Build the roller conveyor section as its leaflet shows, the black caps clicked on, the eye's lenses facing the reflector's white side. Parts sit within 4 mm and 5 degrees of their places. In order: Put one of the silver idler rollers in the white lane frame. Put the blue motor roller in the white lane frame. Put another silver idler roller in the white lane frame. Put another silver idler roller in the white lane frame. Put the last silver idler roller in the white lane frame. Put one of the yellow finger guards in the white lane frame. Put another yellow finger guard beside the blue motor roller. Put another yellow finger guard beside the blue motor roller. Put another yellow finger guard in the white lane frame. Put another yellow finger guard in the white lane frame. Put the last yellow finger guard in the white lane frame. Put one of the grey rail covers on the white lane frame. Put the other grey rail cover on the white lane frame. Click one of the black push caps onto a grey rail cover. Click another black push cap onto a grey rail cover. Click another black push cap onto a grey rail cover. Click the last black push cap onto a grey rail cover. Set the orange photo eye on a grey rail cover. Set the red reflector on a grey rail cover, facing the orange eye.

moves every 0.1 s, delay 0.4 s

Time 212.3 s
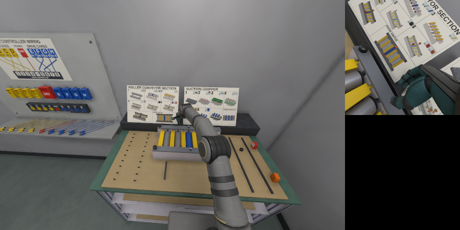C537 R514638412502600501479499598031t513518604i518561605m503561605e534580311

B500486500
hold
hold
hold
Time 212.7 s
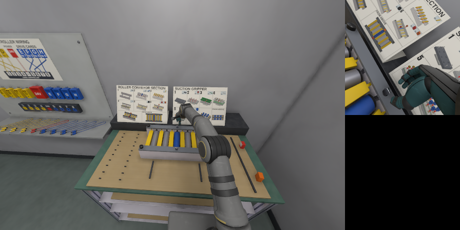C537 R515641412502600501480499598031t513518604i518561605m503561605e536583310

hold
R510498495
R519497490t500497500i500503500m500503500
R533498483
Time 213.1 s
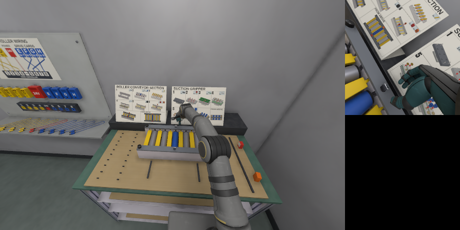C538 R514640416502600501479500598031t513518604i518561605m503561605e538582315

R543502477m500502500
R552506473
R558510469499500501500
R561513468
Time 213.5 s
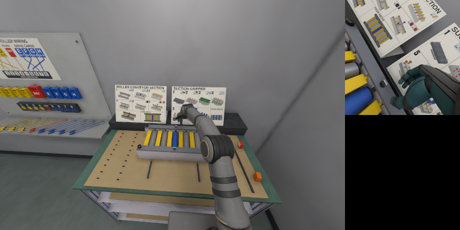C538 R518639414502600501479499598033t513517604i518562605m503562605e540580314

R562515467
R561516468
R561517468499501501500
R560519469
